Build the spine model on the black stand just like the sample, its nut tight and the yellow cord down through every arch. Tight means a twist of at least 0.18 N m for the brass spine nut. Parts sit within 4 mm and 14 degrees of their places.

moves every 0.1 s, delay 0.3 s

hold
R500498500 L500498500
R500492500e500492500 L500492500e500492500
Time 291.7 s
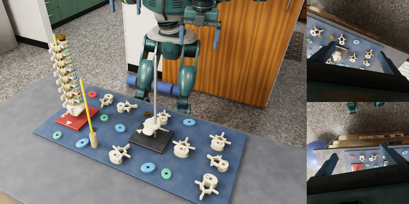C537 R471590531501600500596500471110e406547568 L542596463499600500596501471110e604557502

R500488500e500487500 L500488500e500487500
R500490500e500489500 L500490500e500489500
R500497500
hold
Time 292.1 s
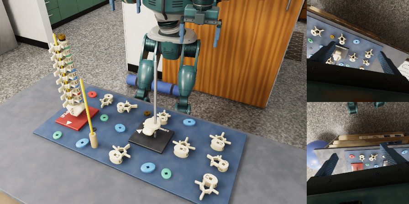C537 R471587531501600500596499471110e406544568 L542593462499600500596501471110e603554502

hold
hold
R500500500500520500460 L500500500500480500460
R500500500500541500460 L500500500500459499460
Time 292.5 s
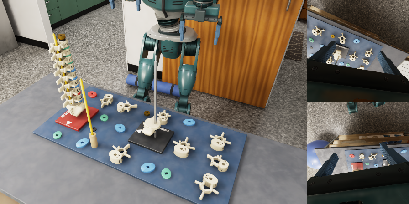C537 R471586531501600501596499471110e406543568 L542592462499600500596501471110e604553502

R500500500500548500460e502488507 L500500500500452499460
R500500500500549500460 L500500500499452500464
R500500500500548500500 L500500501499452500500
R500500500500548500500e503488508 L500500500500451500500e500494502
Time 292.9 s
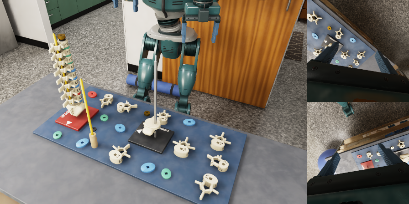C537 R471586531501600500571500429091e407540569 L542592462500600500598500519087e603552502

R500500500500549500500 L500500500500451500500
R500499500499549500500 L500499500499451500500
R500500500499548500500e504488508 L500500500499452500500
R500500500500549499500 L500500500500452500500
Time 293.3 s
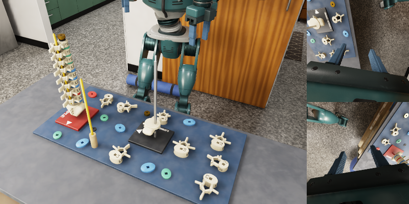C537 R471586531500600500505500400060e408535572 L542592462500600500560500580060e603550503

R500500500500549499500 L500500500500452500500
R499500499499546499500e505488509 L500500500499454501500e502493503
R496502495496531497500 L504500499498469504500
R492503491492516494500 L508500497497485508500
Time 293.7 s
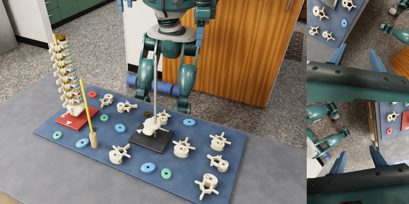C537 R471586531501600500437501422060e410531575 L542592463501600500492500600060e603549503

R488504487488510492500 L510501495496491511500
R486505485486509492500 L511501495495492513500
R486505484486510492500 L513500495494492513500
R486504484485510493500 L513500495493491513500
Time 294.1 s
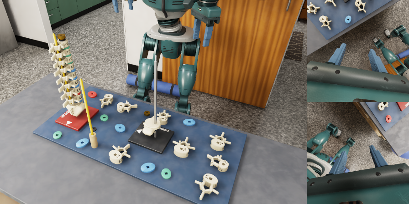C537 R469587528506599491416500446060e408530580 L544592462492600497462500592060e607549506

R484504484485510494500 L513501494492491513500
R484504484485510494500 L513501494492491512500
R485504484484510494500 L513500494492491512500
R484504484484510495500 L513499494492492512500
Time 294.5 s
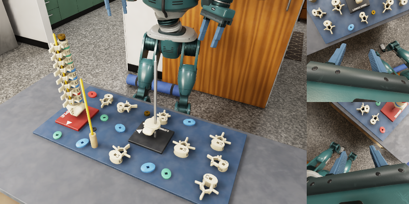C537 R461589520514593465408500461060e398540591 L551592459472594483448500585060e624555513

R484503484484510496500 L514499494491492512500
R484503485485510496500e493515516 L514499493491491511500
R486502487487509497500e494512513 L514500493491491511500
R488502490489507498500e496511509 L514500493491491510500
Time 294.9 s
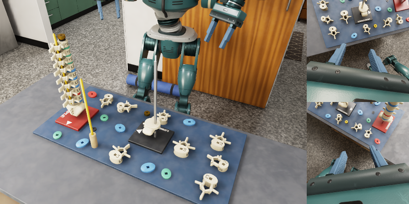C537 R454591513514580442403500476060e394549599 L556592456459585467437500578060e634561522

R494502495493504499500 L513499495492493508500
R498500498 L509499497493495506500
L505499498496497504500
R500500500
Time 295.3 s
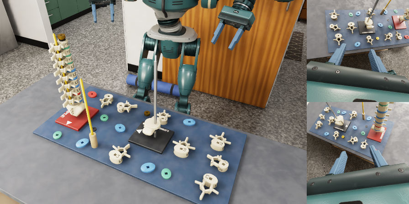C537 R450592509510570429401500486060e392552602 L562592454453574452428500570060e640566529

hold
hold
hold
B501502497
B503506493
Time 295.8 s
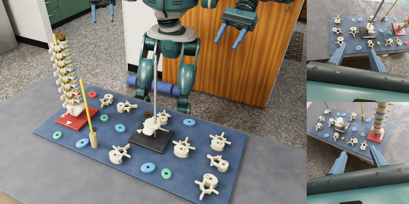C537 R450592509510569429401500486060e392553603 L564592453452569447426500567060e643568533

B505510487
B506514482
B508518477
B510522473
B512525468
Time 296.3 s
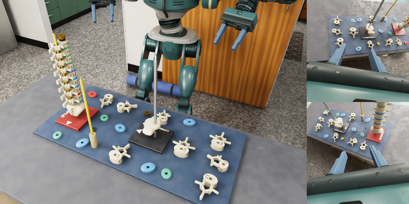C537 R450592509508569428401500489060e395553604 L562592450450570448428500569060e644568526

B514528464
B515530461
B516532459
B517534456
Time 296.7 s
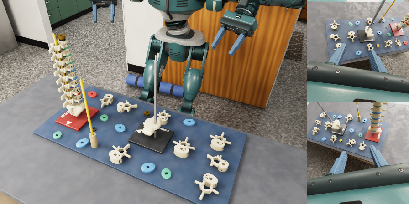C537 R450592508502569428400500498060e405553609 L557592440446570453434500575060e645568507

B518536454
B518537453
B518537453
B519537452
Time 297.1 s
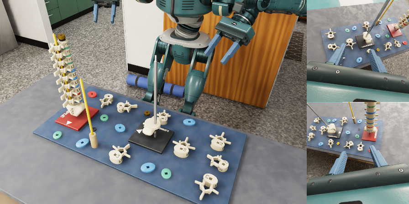C537 R450592508492569428401500511060e419553613 L547592425440570460445500583060e643568480

B519537452
B518536454
B517534456
B516532458
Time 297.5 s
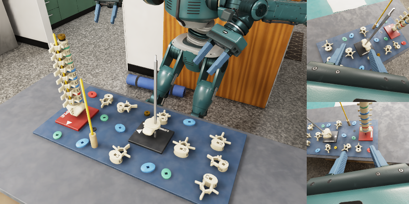C537 R450592507482569430403500525060e435553615 L534592411435570469457500590060e637568451

B515530461
B513528464
B512525468
B510522472
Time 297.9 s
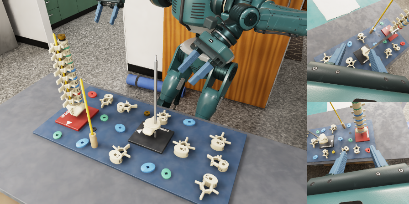C537 R450592506473569433407500538060e448553615 L521592400432570478469500595060e628568427

B509518476
B507514481
B505511487
B502507492
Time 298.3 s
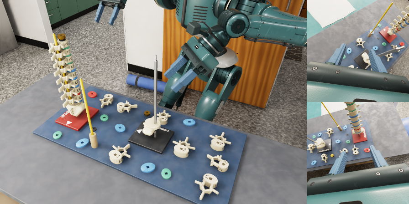C537 R450592505467569436411500546060e458553615 L510592393430570485479500598060e620568411

hold
hold
hold
hold
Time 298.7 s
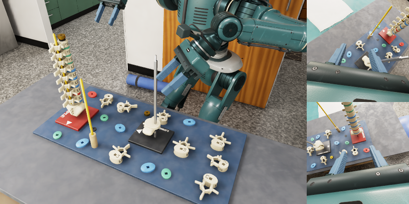C537 R450592505465569437413500549060e461553614 L506592391429570487482500598060e618568406

hold
hold
R499501500500499500500 L499502500500500500488
R497509496500494500500 L497515497
R494517493500489500500 L494530494
